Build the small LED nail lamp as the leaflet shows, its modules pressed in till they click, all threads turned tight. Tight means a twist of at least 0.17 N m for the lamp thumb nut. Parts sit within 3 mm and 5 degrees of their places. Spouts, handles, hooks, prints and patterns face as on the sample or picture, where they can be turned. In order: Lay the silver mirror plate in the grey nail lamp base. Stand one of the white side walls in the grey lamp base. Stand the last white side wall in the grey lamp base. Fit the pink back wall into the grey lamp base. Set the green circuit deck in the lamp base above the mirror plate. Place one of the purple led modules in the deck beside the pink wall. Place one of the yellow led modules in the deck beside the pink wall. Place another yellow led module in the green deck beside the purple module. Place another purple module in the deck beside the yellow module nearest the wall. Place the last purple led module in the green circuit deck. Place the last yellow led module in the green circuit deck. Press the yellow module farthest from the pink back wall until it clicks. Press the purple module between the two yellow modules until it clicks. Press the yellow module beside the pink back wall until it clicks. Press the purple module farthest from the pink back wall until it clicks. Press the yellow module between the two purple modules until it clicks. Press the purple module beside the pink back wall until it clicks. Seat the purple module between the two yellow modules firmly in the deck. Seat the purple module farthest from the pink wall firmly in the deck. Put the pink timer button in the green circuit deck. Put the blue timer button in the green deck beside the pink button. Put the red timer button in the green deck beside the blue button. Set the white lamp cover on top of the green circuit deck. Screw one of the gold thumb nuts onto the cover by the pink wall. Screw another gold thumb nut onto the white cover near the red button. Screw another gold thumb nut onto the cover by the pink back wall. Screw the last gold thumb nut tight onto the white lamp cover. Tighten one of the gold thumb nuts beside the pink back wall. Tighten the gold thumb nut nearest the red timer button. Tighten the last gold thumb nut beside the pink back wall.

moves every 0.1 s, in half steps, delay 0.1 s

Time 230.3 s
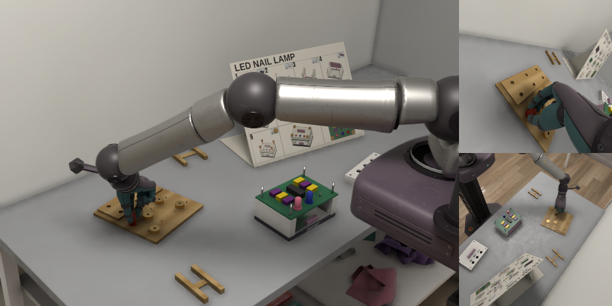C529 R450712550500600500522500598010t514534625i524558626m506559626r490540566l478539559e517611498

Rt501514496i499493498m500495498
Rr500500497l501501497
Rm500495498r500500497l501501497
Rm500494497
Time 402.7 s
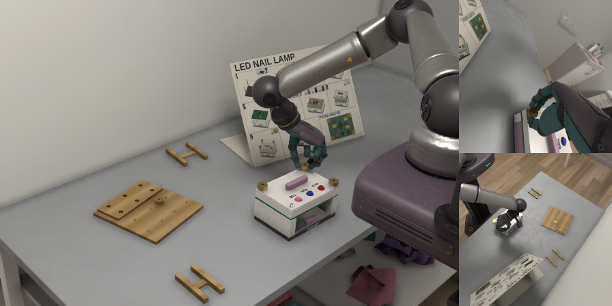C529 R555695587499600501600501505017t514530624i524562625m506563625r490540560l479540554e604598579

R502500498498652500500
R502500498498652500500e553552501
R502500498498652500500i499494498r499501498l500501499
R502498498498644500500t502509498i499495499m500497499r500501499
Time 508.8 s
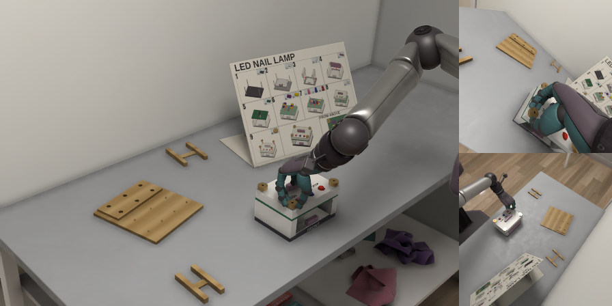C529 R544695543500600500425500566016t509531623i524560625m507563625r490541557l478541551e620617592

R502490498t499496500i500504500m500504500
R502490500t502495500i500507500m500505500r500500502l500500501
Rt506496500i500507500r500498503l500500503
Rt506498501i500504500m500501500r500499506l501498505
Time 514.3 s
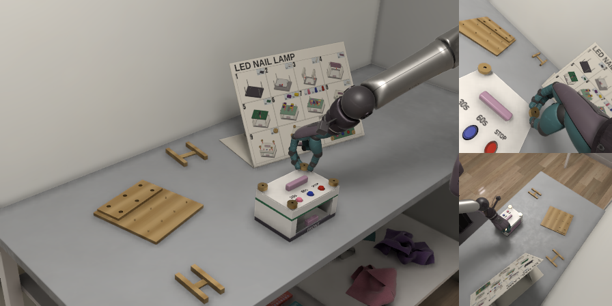C529 R555696586500600500423500564015t510531623i524559624m506564626r490540558l479540552e654609600

R500498498500504500500
Rt515525491m500484493
Ri497492497r500501499l500501499
Rt513523492i498492497m500486494
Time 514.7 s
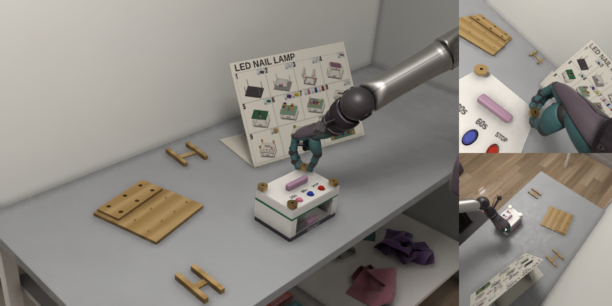C529 R555696586500600500425499567015t511531624i524559624m506564626r490541557l478541551e653609600

R499496496t506511498i499496499m499493498
R499492496t499500500i501500500m499500500r500499501l500499501
R500490498t499498500i500503500m499503500
R500490498t499496499i500505500m500504499
R502490500m500504499
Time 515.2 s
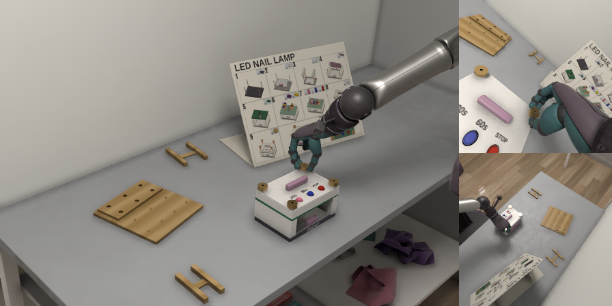C529 R555695586500600500426500567019t511529624i524561625m506566626r490541557l478541552e653609600

R502494500m500502500
Rt502499500i500502500r500500502l501499502
Rt503499501i500502500m500499500r500500506l501498503
Rt503499501i500503501l501499505
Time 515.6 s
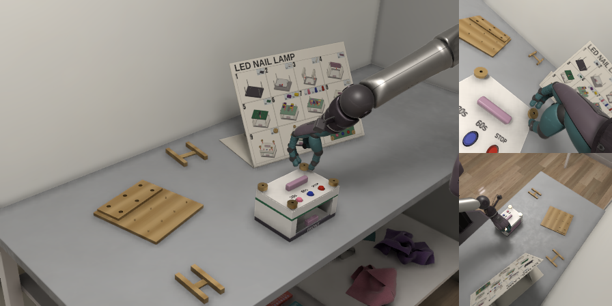C529 R554694586500600500426499567026t511526623i524565625m506569626r490541558l478541552e653608600

Rt503500501r500500503
R502500500500488500500r500500502l500500503
R507500503500454498500r500500502e526472499
R509502506500424498500l500500502
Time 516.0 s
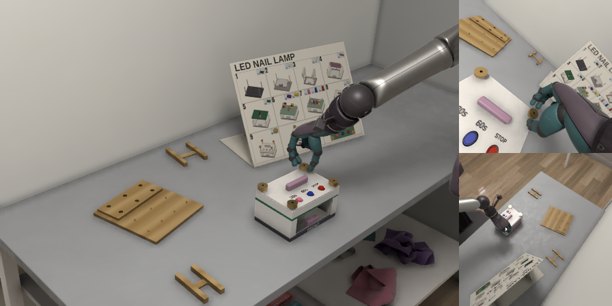C529 R554694586500600500425500566027t514526624i524568626m506568625r490541563l479540557e653608600

R510500508500414500500r500500502
R507498505500420502500e496408489
R504498499498428502500
R500498500498440502500t500506500i499494500m500495500
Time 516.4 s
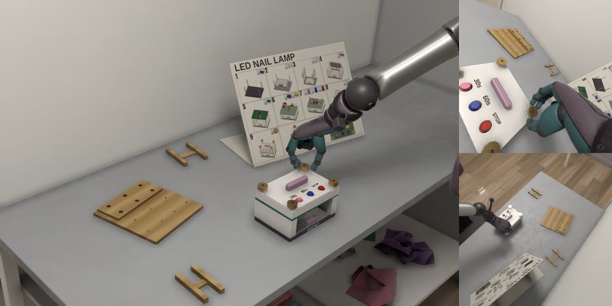C529 R556695587501600500405501530027t515526625i524568626m506568625r490540565l478540559e656597599

R497500505500462502500m500499500e425404470
R495500507i500493500
R499502504t500505500i500499500
R504504499500502500500t501508498i499496499m500496499
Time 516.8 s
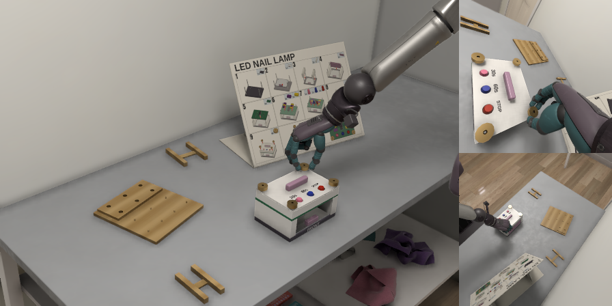C529 R555695587501600500400501505020t515530625i524564626m506566626r490540566l478540559e646582595

R503504495500518500500t501517494i498491497m500491497r500500498l501500498
R501504494500536500500t502525490i498486495m500487495r500500497
R499502494500554500500t503525490i498486495l501500497e575624530
R499500494500568502500i498486495m500488495r500500497
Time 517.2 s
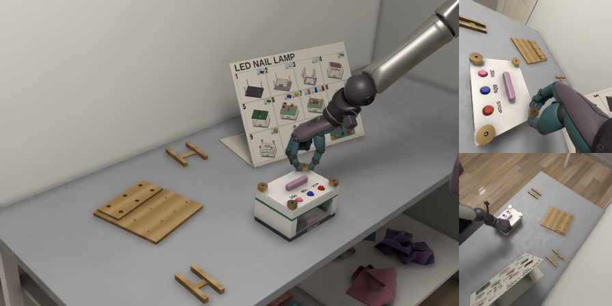C529 R556696586501600500401501511016t514532624i524563626m506565625r490540564l479540558e650587597

R497500495502574502500t506524491r500500497l500500498
R495498497502576502500t509524491l500500498e497590507
R496498501502570502500i497489496m499485494r500500497l500500498
R498498500500558502500
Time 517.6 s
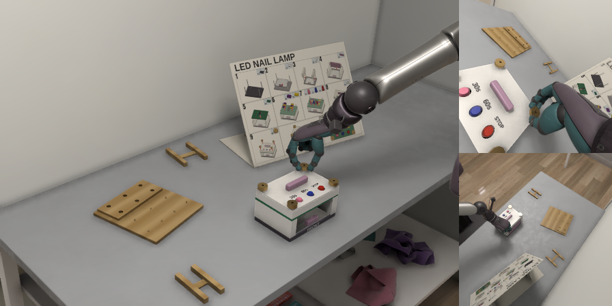C529 R555696586501600500411501546015t512533624i524559625m507566625r490540561l479540555e656604600

R500498502500538502500i498492497r500501497l500501498
R500498502t511525490l500501498
hold
Rt513525491r500501498l500501498
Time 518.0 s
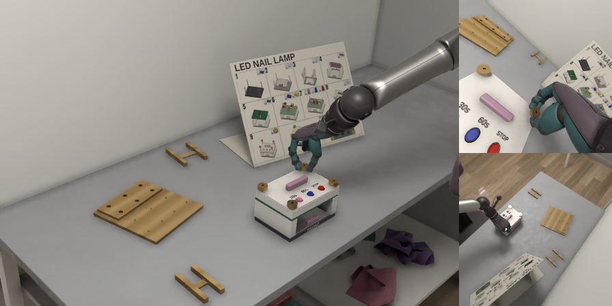C529 R555696585500600499425500566014t509533624i524558624m506566625r490541558l479540553e654610600

hold
Rt512523492i498494498m499486495
R503494504t499509497i499498499m500494498r500500501l500500501
R505492503t490493501i501502500m500501500l500499501
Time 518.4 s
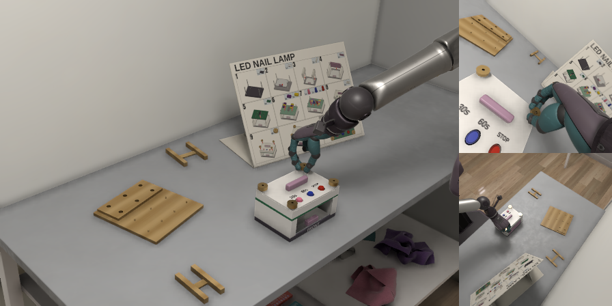C529 R554696585500600499425500566008t522538623i523556624m506566625r490542556l478541551e653610600

R505488503t490490501i501504500m501503500
R505488503t489490501i501506501m500505500
Rt492494500
Ri500503500m500501500
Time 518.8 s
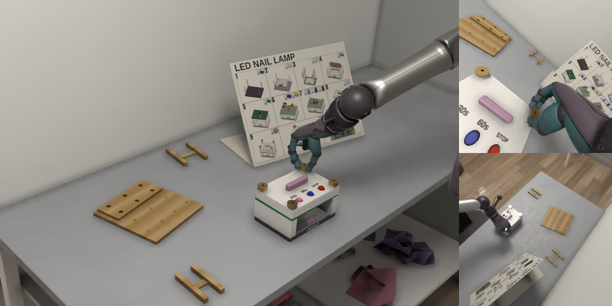C529 R555695586500600500426500567020t514530624i524561624m506569625r490542557l478541552e654609600

Rt499498500i500503500m500497500r500499501l501500501
Rt502498500i500504500m500497500r500499502l500500503
Rt504499500i499504501r500499506l500499503
Rl501499506
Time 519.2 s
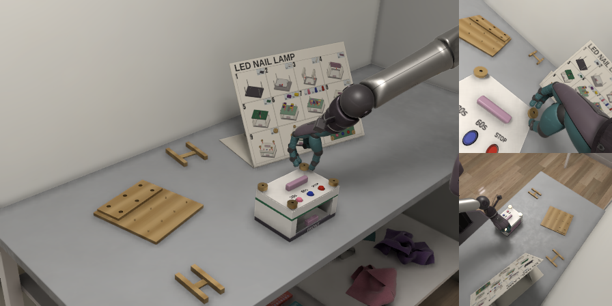C529 R555694586500600500426500567025t510527624i525564625m506569625r491541558l478540552e654609600

R502498500500490500500t503500500r500499504l501499504e507498503
R505498503500454498500l501500504e526474499
R507500507500422498500r500500502l500500502
R507498507500414500500
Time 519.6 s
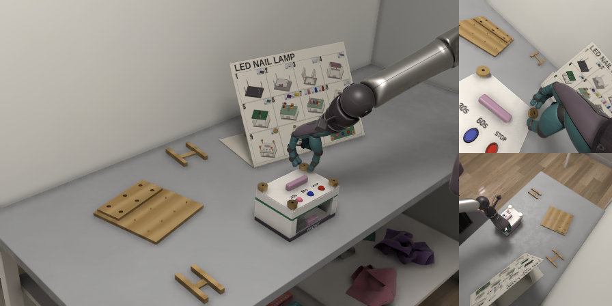C529 R555694586500600500424500565027t514526624i524568625m506568625r491540563l479539558e655608600

R505496505500420502500
R502498500500430502500r499500501
R500498502500442502500t500507500i500495500m500495500
R498500502501462504500t500509500e438412476
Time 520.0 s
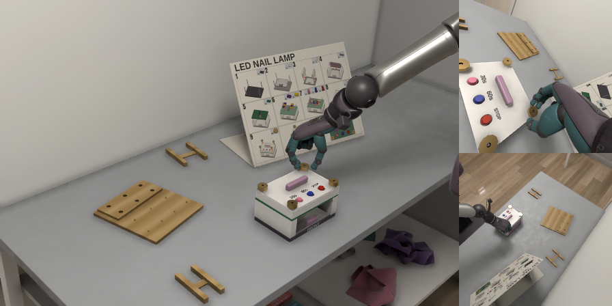C529 R556695586502600500402502521027t515526624i524568625m506568625r490540565l479539560e655594598

R499502504t500504500i500495500m500500499e460454486
R500504502t500499500i500499499m500499499e480484494
R502504500500502500500t501509497i499495498m500495498r500501499l500500499e503510504
R501504496500516498500t502518494i499491497m500490497r500500497l501500497
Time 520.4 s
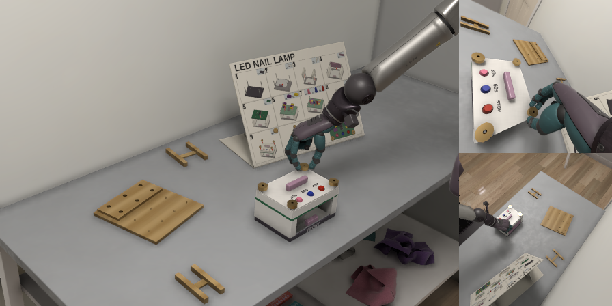C529 R555695587500600500400500504020t515529624i524564626m506566625r490540566l479539560e648583596

R501502494500534498500t501514496i499493499m500493498
R501500494500554500500t502516495i499492498m500493498r500500497
R499500494500566502500t503518494i498492498m499491497r500500497l501500498e547614519
R497498495502574502500t505520493i498491497m499489496l500500498
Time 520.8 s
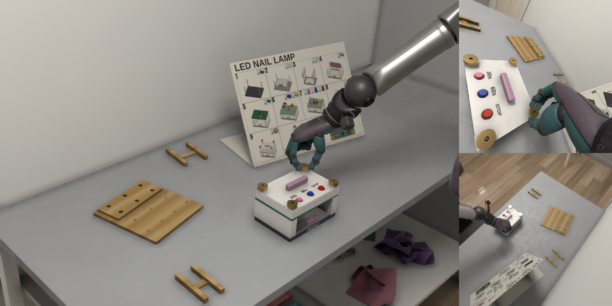C529 R555696586501600500402501518017t513531624i524562625m507564625r490540563l479539557e653592598

R497498496502576502500t508523492i498490497m499487495r500500497l500500498e502594508
R498498498502570502500r500501497l500500498
R500498500500558502500i499493497m500486494l500501498
R500498502500538502500i499494498r500501498l501501498
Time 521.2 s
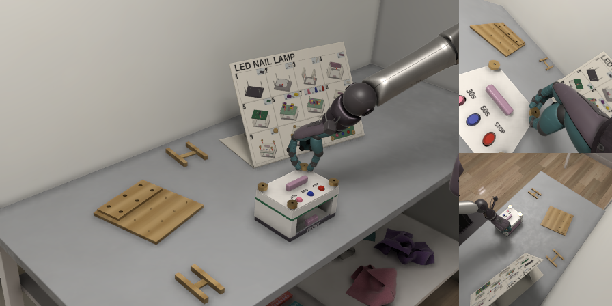C529 R555695586501600500416501554015t512532623i524559624m506565625r490540559l479539554e656607600

hold
Rt510524491r500501498l500501498
hold
hold
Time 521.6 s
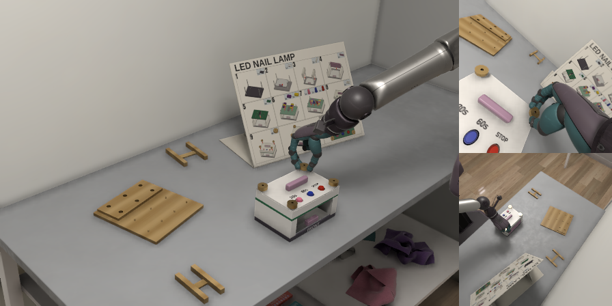C529 R555695586500600500425500567016t511532624i524559624m507565625r490541558l479540553e654610600

R502496500t509522492i498494498r500501500l500501499
R502492502t500509497i499498499m499494498
R502490502t494498500i500501500m500501500r500500501l500500501
R502488502t494496500i501503500m500502500r500499500l500499501
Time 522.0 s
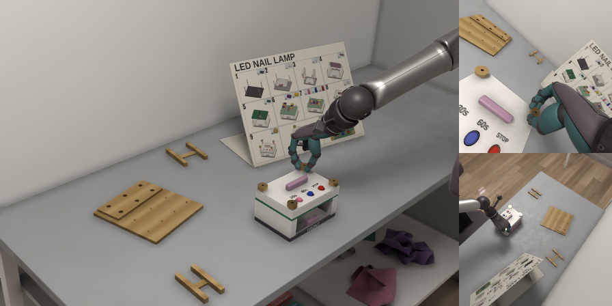C529 R554695586500600500426500567014t517533623i524559624m507566625r490542556l478542551e654610600

Rt495495500i501505500m501504500
Ri500504500
Rt499498500m500501500
Rt501498501i500503501m499499500r500500503l501500502
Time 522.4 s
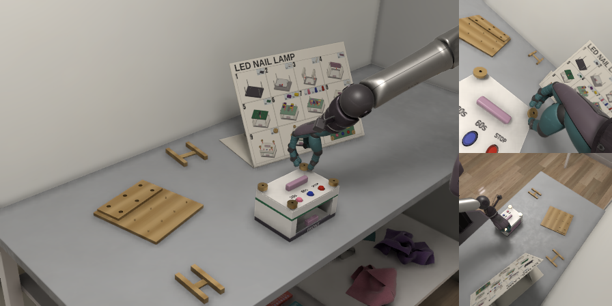C529 R555694586500600500426500567023t512528624i525563624m508569625r490541557l478541552e654609600

Rt502498501i500503501r500499504l500500503
Rt503499501l501499503
R504490497r500499506l501498504
R505472495500498500500t502500500i499501500
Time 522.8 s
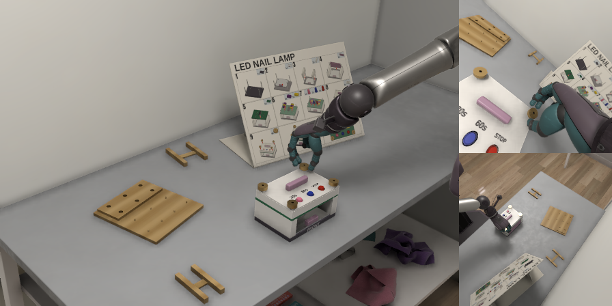C529 R555694586500600500426500567027t513526625i524567625m507568625r490540560l478541554e654609600

R514460487500490500500l501499503e518474498
R527460472500480500500r500500502l500500502e536468499
R548470454500468500500e552470496
R565486438500456500500l500500501e566470493
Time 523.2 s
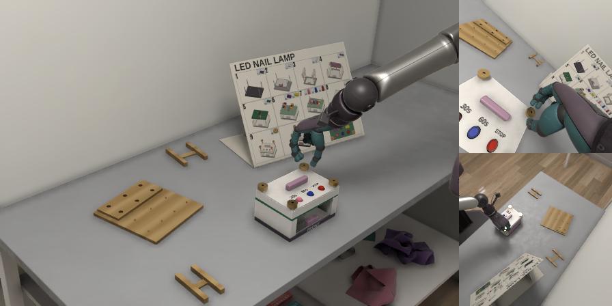C529 R556689584500600500423500564027t515526625i523568625m507568625r490540565l479539558e656605600

R572498430500452500500r500501501l500500501e572476492
R568508433500452500500
R556516444500460500500
R541522461500472500500
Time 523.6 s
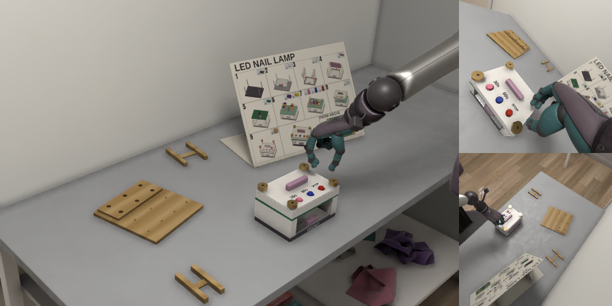C529 R565688576500600500411500546027t515526625i523568625m507568625r490540566l479539559e667601598

R525520474500484500500
hold
R505506493
R502502498500498500500
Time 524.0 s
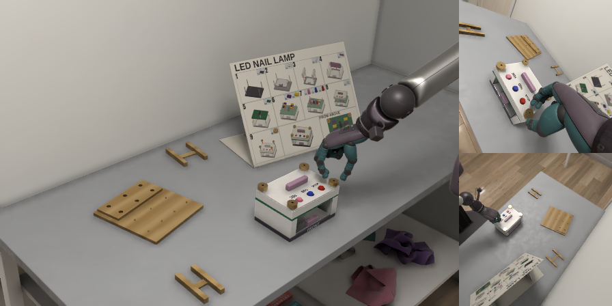C529 R571691569500600500405500532027t515526625i523568625m507568625r490540566l479539559e671601598

hold
hold
R502510502500508500500
R504518501500514500500t500506500i500495500m500495500
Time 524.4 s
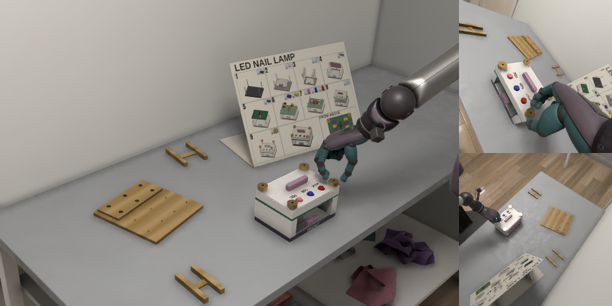C529 R572692569500600500405500531027t515526625i523568625m507568625r490540566l479539559e671601598

R504524501500514500500e500542502
R502520500i500495500m500495500e502536502
Rt500505500i500499500m500494500
R502508500500504500500t501505498i500497499m500498499
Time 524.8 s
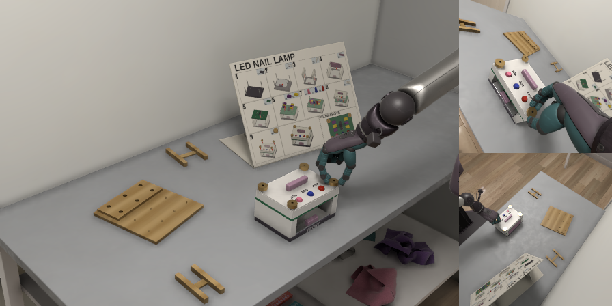C529 R572695569500600500407500537019t515530625i524564626m507564626r490540566l479539559e671606598

R502504498500518500500t502515495i499492498m499494497r500500497l500501498
R501504496500536498500t503524491i498488496m499490495l501500497
R499502494500556500500t503526490i498487495m499489495l501501497e470568502
R496502493500570500500r500500497l501501498
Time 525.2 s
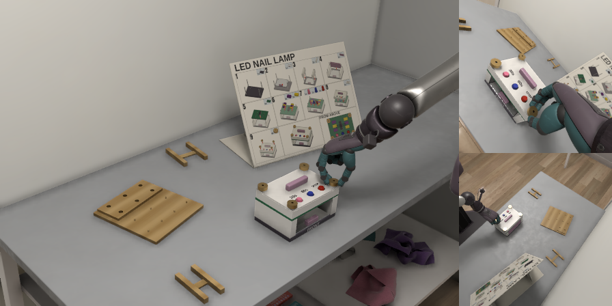C529 R572695569500600500412500547016t514532624i524563625m506563625r491540564l479539557e670610598

R497500495500578500500i498488496m500489495l500500498e436582499
R497500495500580500500t507525491r499500497l500500498
R497500496502574500500t509525491m500488495r499500497l500500498e427570494
R497500496502564500500
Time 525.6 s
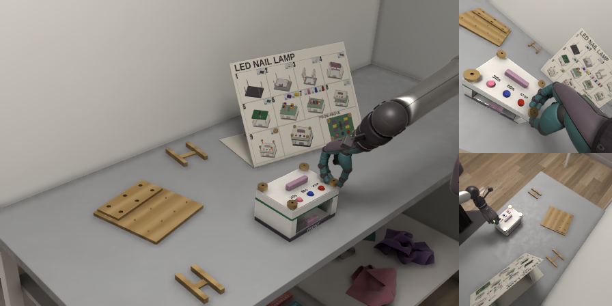C529 R571695569500600500438500579016t510532624i524561625m507564625r490540561l479540555e662622599

R499500496502544500500t511526491i498490497r500501497l500501498
R499500496500526500500
Rt513526491r500501498l500501498
hold
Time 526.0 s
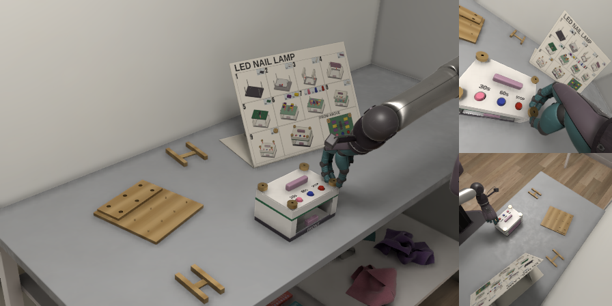C529 R571695569500600500459500591016t510532624i524562625m507564625r490541558l478541553e654629598

Rt513525490i497489496m499487495r500501498
hold
R497498496t507513496i498494498m499493497r500501500
R497494496t500500501i501500500m501500500r500499501
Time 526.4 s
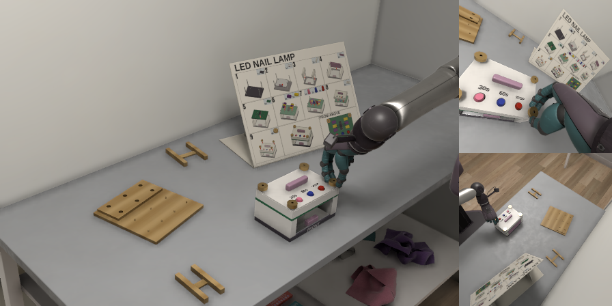C529 R571695569500600500459500591016t510532624i524562625m506563625r490542556l478541551e654629598

R497492496t500498500i501502500m500502500
R500490498t501496500i501504500m501504500
Rt502496500i500505500m500504500
R502494498t501497500i500503500
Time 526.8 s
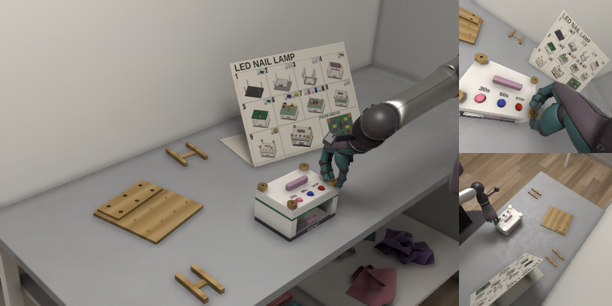C529 R571694569500600500460500591023t509528624i525565625m507567625r490541557l478541552e654629598

Rt502498500m499500500r500500502l500499501
Rt503499500i499501500m500499500r500500504l500499503
Rt504499500m500499500r500499503
Rr500501504l501498504
R502500500500492500500t502500500r500501504l501499505
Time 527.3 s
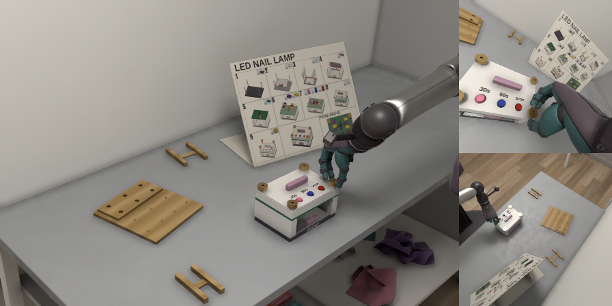C529 R571694569500600500460500591027t512526624i524568625m507568625r490541560l478540554e654628598

R505500503500456500500r500500504e548466505
R509500504500416500500r500500502
R509498504500384500500t501500500r500499501l500500501e613400504
R509498502500376502500t501505500i500495500m500495500r500499501l500500501e600384498
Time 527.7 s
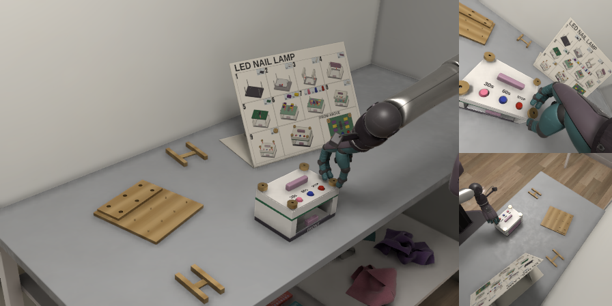C529 R571694569501600500443500582027t514525624i524568625m507568625r490541565l479539559e659624598

R506502501500406502500t501510500i500490500e566414495
R504506501500444502500t500507500i500496500m500495500r500500501
R502506500t500499500i499501500m500494500
R502506500498494500500t500508497i498494498m499496498r500500499l500500499
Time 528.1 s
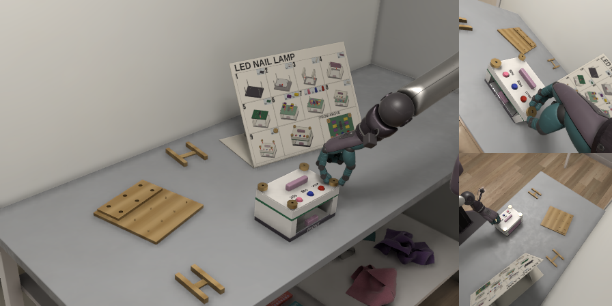C529 R572695569501600501409500541019t515530625i525564626m507564626r490540566l479539560e671609598

R502504498498516500500t502518494i498489497m499492496r500500497l501500497
R501502494500536500500t503526490i498485495m499490494e490550502
R498500492500556500500t503524491m500490496r500500497
R496500491500570500500i498485495r500500497l501500497e453582501
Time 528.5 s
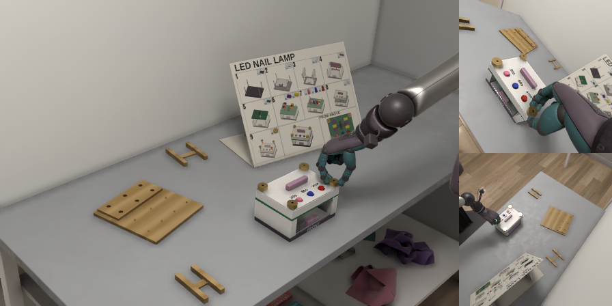C529 R572695570500600500410500544016t514531624i524564626m506561624r490540563l479539557e671611598

R494500493500578502500e436582499
R494500493500580502500t508523492i498487496r500500497e428580496
R497500495500574500500t511524491m499489495r500500497l500500498e427570492
R497500496502564500500
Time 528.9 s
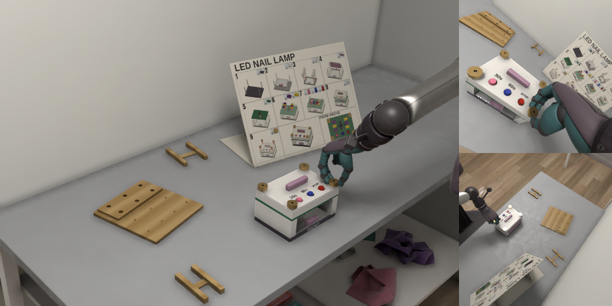C529 R571695569500600500434500575015t507532623i524561625m507562625r491540560l480539555e663623598

R500500498502546500500t514524491i497490496m499487494r499501498l500501498
R500500498
R500500498500512500500
Rt515524491i498490497r500501499l500501499
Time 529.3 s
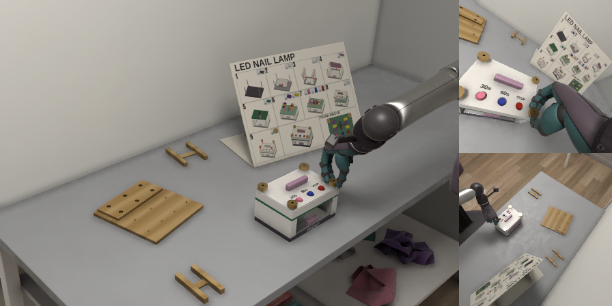C529 R571695569500600500456500590015t508532623i524560625m506563625r490540558l479540553e655630597

hold
hold
R500496498t506513496i499495498m500493497
R500492498t498500500i499500500m500499500r500499501l500499500
